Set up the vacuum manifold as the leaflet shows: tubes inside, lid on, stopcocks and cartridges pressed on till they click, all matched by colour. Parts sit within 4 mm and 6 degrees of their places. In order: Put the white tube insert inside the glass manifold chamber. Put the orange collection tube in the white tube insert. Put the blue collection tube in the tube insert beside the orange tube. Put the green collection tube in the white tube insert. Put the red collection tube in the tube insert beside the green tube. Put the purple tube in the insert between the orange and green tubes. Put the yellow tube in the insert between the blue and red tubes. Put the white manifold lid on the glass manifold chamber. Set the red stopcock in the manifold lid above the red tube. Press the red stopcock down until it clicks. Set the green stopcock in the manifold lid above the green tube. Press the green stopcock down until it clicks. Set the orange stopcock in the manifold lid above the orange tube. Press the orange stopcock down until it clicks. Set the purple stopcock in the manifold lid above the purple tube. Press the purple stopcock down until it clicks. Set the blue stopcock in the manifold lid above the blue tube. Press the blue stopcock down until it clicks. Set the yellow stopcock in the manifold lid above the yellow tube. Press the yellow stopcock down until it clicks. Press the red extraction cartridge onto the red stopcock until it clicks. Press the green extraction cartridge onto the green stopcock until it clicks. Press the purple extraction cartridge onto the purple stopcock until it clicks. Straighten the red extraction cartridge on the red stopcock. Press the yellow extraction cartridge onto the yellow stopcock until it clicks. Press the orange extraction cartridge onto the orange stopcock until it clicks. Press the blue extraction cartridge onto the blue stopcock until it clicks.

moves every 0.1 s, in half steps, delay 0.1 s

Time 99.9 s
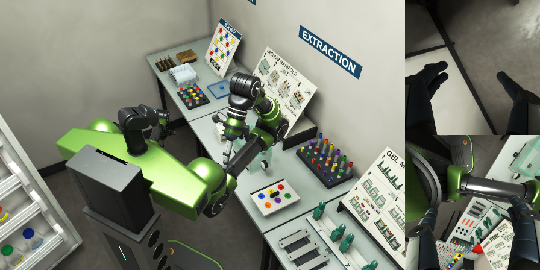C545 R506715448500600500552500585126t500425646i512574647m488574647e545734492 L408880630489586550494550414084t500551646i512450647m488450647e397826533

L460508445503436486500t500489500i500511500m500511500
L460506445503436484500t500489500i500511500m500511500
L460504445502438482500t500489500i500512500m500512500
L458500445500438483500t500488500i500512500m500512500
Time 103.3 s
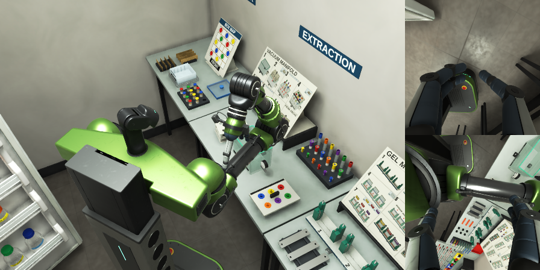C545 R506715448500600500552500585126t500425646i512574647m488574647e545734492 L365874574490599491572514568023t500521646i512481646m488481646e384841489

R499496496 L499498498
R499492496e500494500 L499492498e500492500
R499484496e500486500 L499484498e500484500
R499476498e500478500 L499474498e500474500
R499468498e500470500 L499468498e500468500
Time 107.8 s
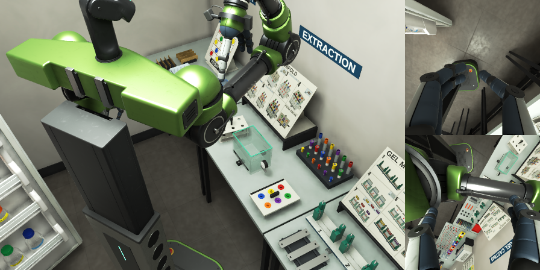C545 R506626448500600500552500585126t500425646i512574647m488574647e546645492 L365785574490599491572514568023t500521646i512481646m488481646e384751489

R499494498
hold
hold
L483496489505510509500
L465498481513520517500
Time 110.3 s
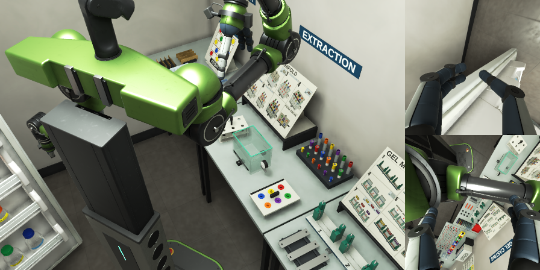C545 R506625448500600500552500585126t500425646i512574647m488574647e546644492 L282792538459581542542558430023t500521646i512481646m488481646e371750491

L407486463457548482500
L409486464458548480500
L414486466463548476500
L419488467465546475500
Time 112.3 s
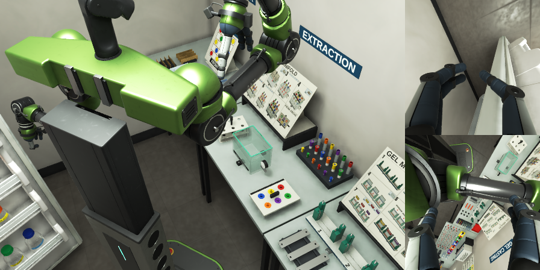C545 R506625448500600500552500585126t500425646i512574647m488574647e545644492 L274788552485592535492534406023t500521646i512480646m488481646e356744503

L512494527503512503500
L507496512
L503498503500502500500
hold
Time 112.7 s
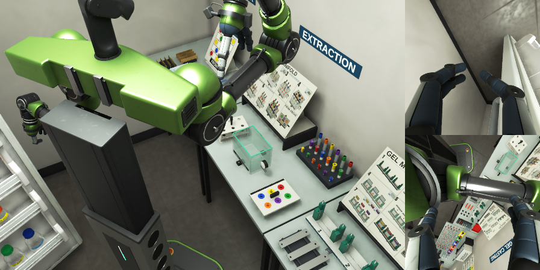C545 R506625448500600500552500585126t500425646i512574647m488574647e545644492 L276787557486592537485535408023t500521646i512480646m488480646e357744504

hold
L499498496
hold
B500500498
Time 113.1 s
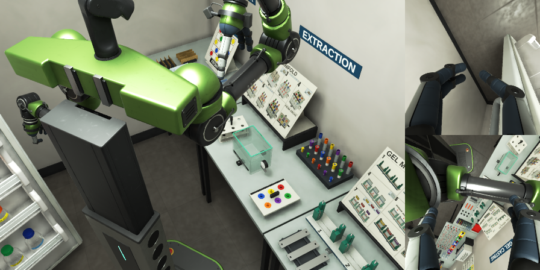C545 R506625448500600500552500585126t500425646i512574647m488574647e545644492 L276787557486592537485535408023t500521646i512480646m488480646e356744504

B501498493
L501498497 B502496486
B504494479
B505492471
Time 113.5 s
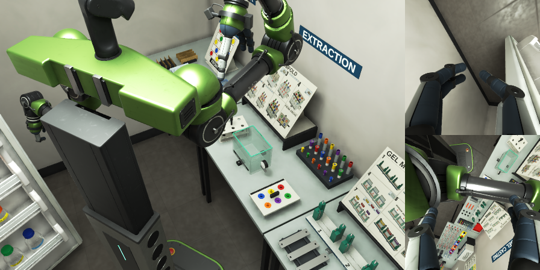C545 R508625445500600500556500583126t500425646i512574647m488574647e549644487 L282787563488592538482535408023t500521646i512480646m488480646e361744507

B505490464
B506488457
B507487451
B508485445
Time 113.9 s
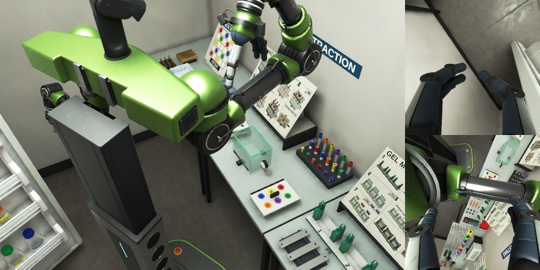C545 R514625433500600500566500575126t500425646i512574647m488574647e560644470 L306787580492592539470535411023t500521646i512480646m488480646e376744513

B509483439
B510482434
B510481430
B510480426
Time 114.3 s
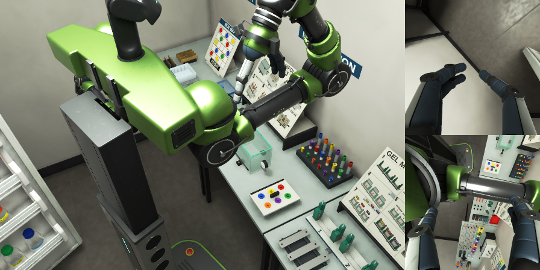C545 R520625414500600500579500561126t500425646i512574647m488574647e573644441 L345787599500592540453535419023t500521646i512480646m488480646e401744520

B511479423
B511478421
B511477419
B511477418
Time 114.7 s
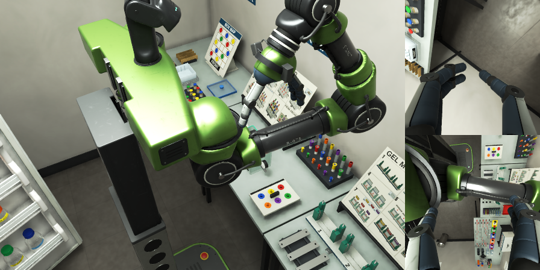C545 R522625390500600500592500540126t500425646i512574647m488574647e580644403 L397787611510592538435535433023t500521646i512480646m488480646e432744522

B512477418
B512478419
B511478420
B511478421
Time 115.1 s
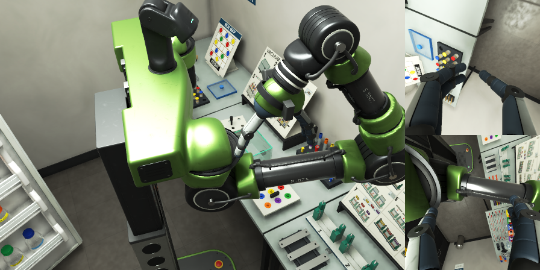C545 R518625365500600500599500516126t500425646i512574647m488574647e577644364 L452787611519592535420535451023t500521646i512480646m488480646e463744515

B511479424
B510480427
B509481431
B509482436
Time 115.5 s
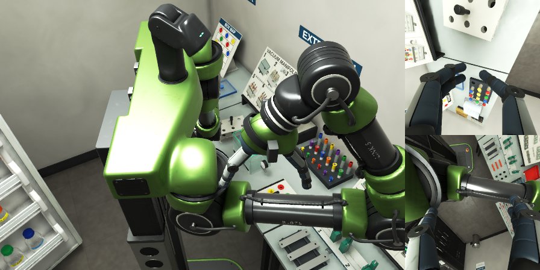C545 R509625343500600500600500493126t500425646i512574647m488574647e566644329 L500787598526592530411535470023t500521646i512480646m488480646e489744503

B509484442
B508486447
B507488453
B506489459
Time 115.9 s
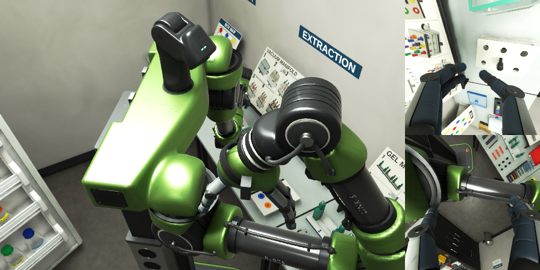C545 R499625330500600500597500477126t500425646i512574647m488574647e554644306 L533787582531592525407535485023t500521646i512480646m488480646e507744490

B505491466
B504493473
B503495481
B502497489
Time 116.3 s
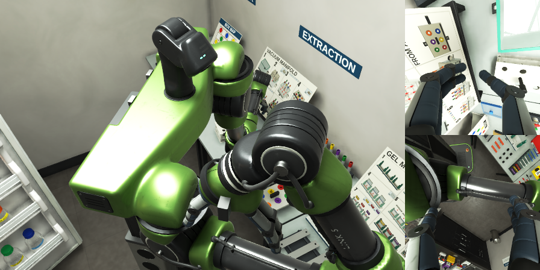C545 R493625323500600500595500468126t500425646i512574647m488574647e546644295 L548787572533592522407535494023t500521646i512480646m488480646e515744482

hold
hold
hold
hold
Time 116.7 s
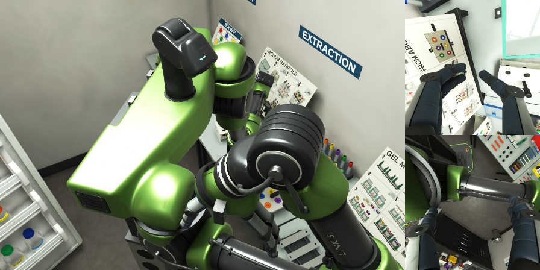C545 R493625323500600500595500468126t500425646i512574647m488574647e545644294 L550787572533592522407535494023t500521646i512480646m488480646e515744482

hold
hold
L477492507497502503500t500501500i500499500m500499500
L453488518492504507500
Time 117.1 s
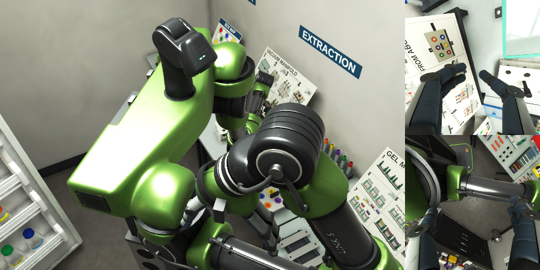C545 R493625323500600500595500468126t500425646i512574647m488574647e545644295 L549787572533592521406534494024t500521646i512480646m488480646e515744482

L425496533489506511500m500499500
L404508541486508514500i500499500
L393520545485508516500
L389526546485508516500
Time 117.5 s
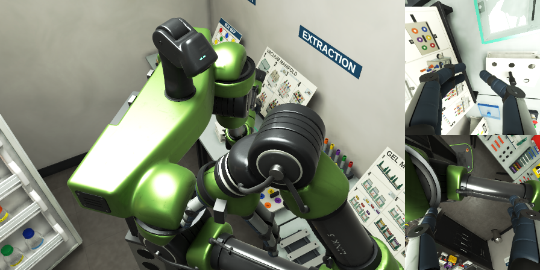C545 R493625323500600500595500468126t500425646i512574647m488574647e545644294 L533788578526596512404527496025t500522646i512479646m488479646e513741490

L392534543485508516500
L402538539487508516500
L422538532489508515500
L446534521492506512500
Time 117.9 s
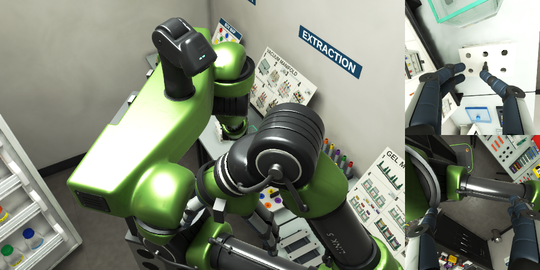C545 R493625323500600500595500468126t500425646i512574647m488574647e545644294 L516795586517599502401517499025t500522646i512479646m488479646e510736499

L470522511
L486510503
hold
hold
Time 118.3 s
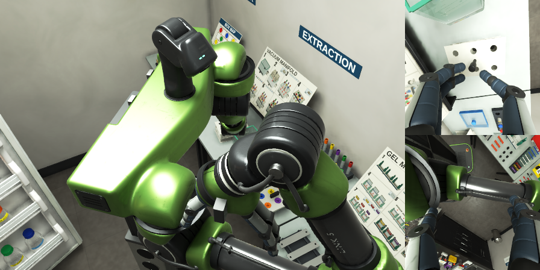C545 R493625323500600500595500468126t500425646i512574647m488574647e545644294 L512798587514599500401514500025t500522646i512479646m488479646e509734502

hold
hold
hold
L500514500
L503528501500502500500
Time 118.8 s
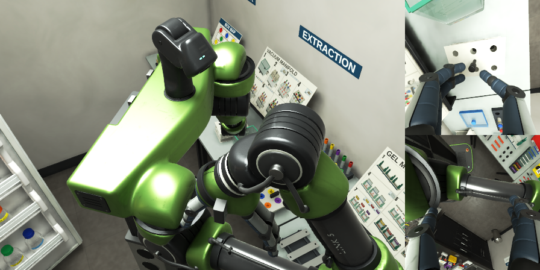C545 R493625323500600500595500468126t500425646i512574647m488574647e545644295 L512798587514599500401514500025t500522646i512479646m488479646e509734502

L503536501
L500532500500502500500
L497520499
L497508499
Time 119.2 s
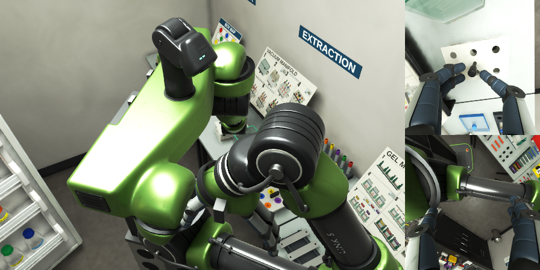C545 R493625323500600500595500468126t500425646i512574647m488574647e545644294 L513804587514599500401514501025t500522646i512479646m488479646e510734503

hold
hold
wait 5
Lt500494500i500508500m500508500
Li500510500m500510500
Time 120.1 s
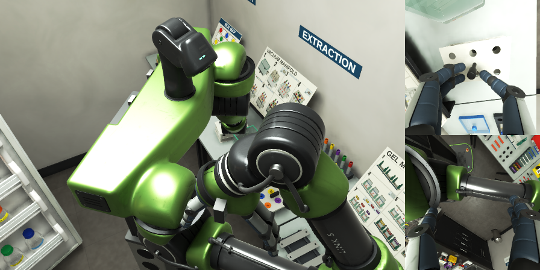C545 R493625323500600500595500468126t500425646i512574647m488574647e545644294 L513805587514599500401514501025t500522646i512479646m488480646e510734503

Lt500494500i500506500m500505500
Lt500494500i500505500m500505500
Lt500494498i500503499m500504499
Lt500482491i500514494m500514494
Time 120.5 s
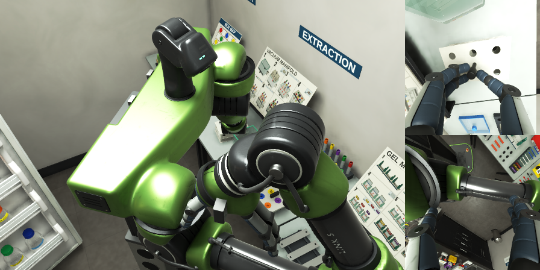C545 R493625323500600500595500468126t500425646i512574647m488574647e545644294 L513805587514599500401514501010t500514646i512487647m488488647e510734503

L497498499t500479488i500517492m500517492
Lt500480489i500517492
L497484499500502500500t500476486i500521489m500519490
L497460497500504500500t500473483i500524487m500522488
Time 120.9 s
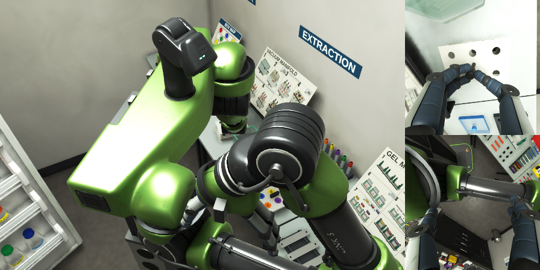C545 R493625323500600500595500468126t500425646i512574647m488574647e545644294 L513805587514599500401514501003t500510643i512489645m488491645e510734503

L497436497500512500500t500473483i500525487
L497418497500524500500t500473483i500526486m500522489
L499410496500534500500t500472482i500527485m500522488
L499406496500540500500
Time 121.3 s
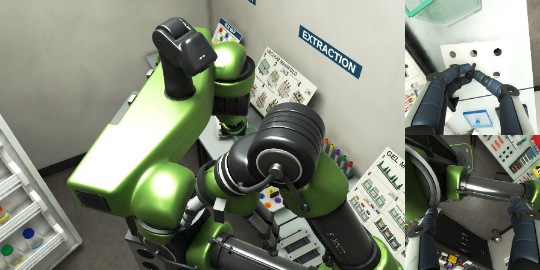C545 R493625323500600500595500468126t500425646i512574647m488574647e545644294 L513793587514599498402514511001t500509643i512489645m488493645e509735500

L500406494500542500500t500473483
L501406491500542500500
L503408486499542498500
L506408481499542498500i500526486m500521489
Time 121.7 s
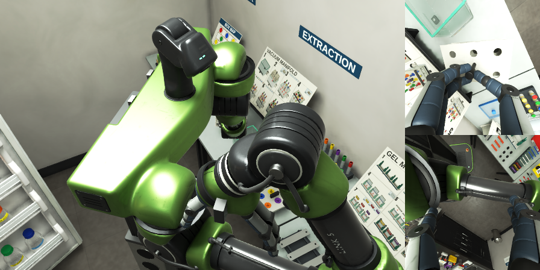C545 R493625323500600500595500468126t500425646i512574647m488574647e545644294 L513777586513599495408514536001t500509643i512489645m488493645e509737499

L509412473500542500500
L514416465500542500500
L522430451500542500500t500474484m500520489
L527448436500542500500
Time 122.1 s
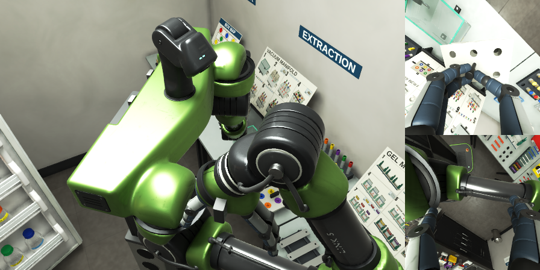C545 R493625323500600500595500468126t500425646i512574647m488574647e545644294 L516761581511599492420514559001t500509643i512489645m488493645e510738496

L532470426498542501500
L533490419498542501500
L537506417499542498500
L535518418499542498500
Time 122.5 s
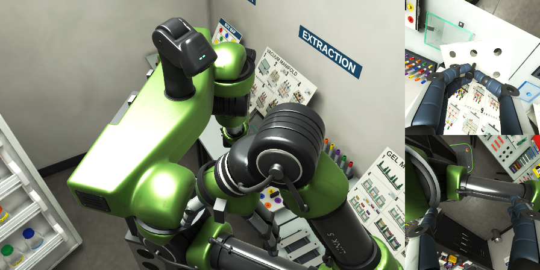C545 R493625323500600500595500468126t500425646i512574647m488574647e545644295 L522757568508599489439513578001t500509643i512489645m488493645e511743486

L535522418499542498500
L533526419500542500500t500475485
L534526421500542500500
L533526423499540498500
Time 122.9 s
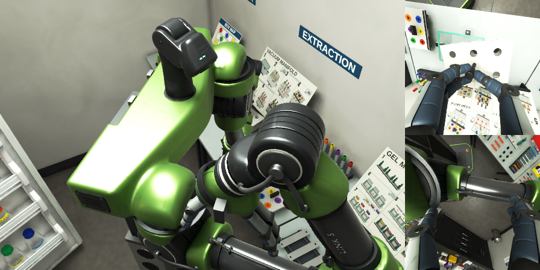C545 R493625323500600500595500468126t500425646i512574647m488574647e545644295 L529761553505599488462513591001t500509643i512489645m488493645e509748471

L528524434497536499500
L521522447497528499500
L513516467500520500500
hold
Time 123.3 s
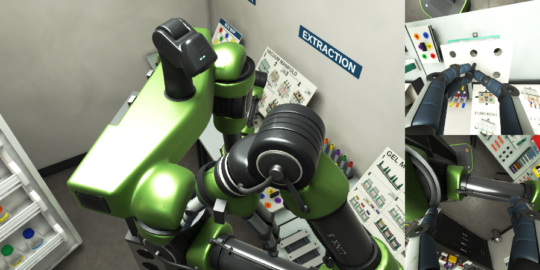C545 R493625323500600500595500468126t500425646i512574647m488574647e545644295 L534766542502599486482514597001t500509643i512489645m488493645e507750462

L500502496
L497500499499500498500
hold
hold
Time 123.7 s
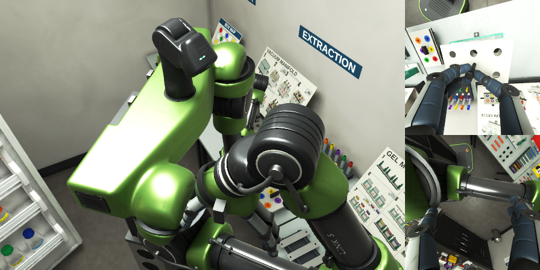C545 R493625323500600500595500468126t500425646i512574647m488574647e545644295 L534767540502599486484514598001t500509643i512489645m488493645e507750461

Lt500475486i500527485
hold
hold
L504500499498494507500
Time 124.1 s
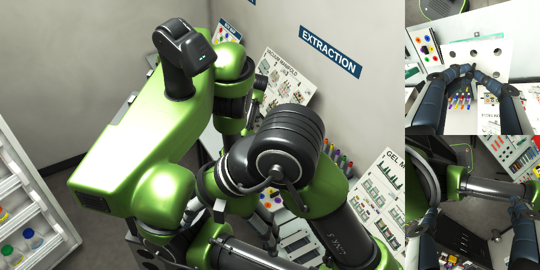C545 R493625323500600500595500468126t500425646i512574647m488574647e545644295 L534767540502599486484514598001t500510643i512490645m488493645e507750461

L508504499497490516500
L511506500498488518500t500476486i500526485
L511508500497488516500t500476487m500519490
L506512500
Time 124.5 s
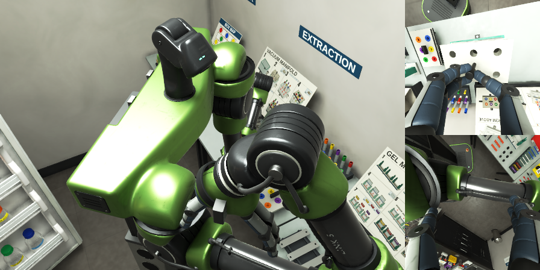C545 R493625323500600500595500468126t500425646i512574647m488574647e545644295 L536768540495599485478513597001t500510643i512490645m488493645e509750463

L502516499
L503512497
L505506496
L503502497499500498500
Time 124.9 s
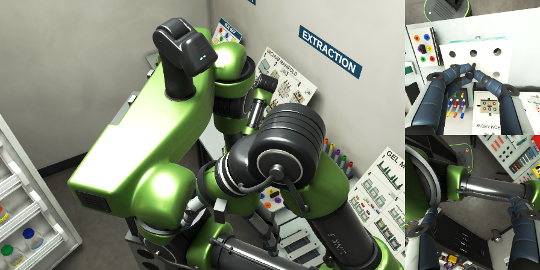C545 R493625323500600500595500468126t500425646i512574647m488574647e545644295 L537771540493598484475514596001t500510643i512490645m488493645e509750463

L497502497500500494500
L487506501497500486500
L480510503495500482500
L478516504496500484500
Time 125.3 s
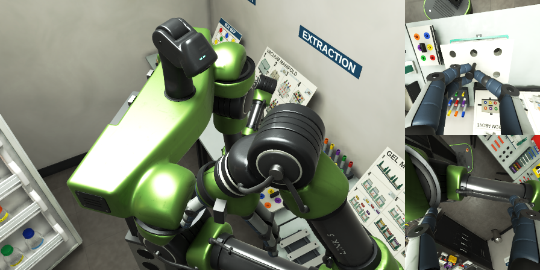C545 R493625323500600500595500468126t500425646i512574647m488574647e545644295 L537772540498599483476516596001t500510643i512490645m488493645e508750462

L482518505
L488512502499500496500
hold
hold
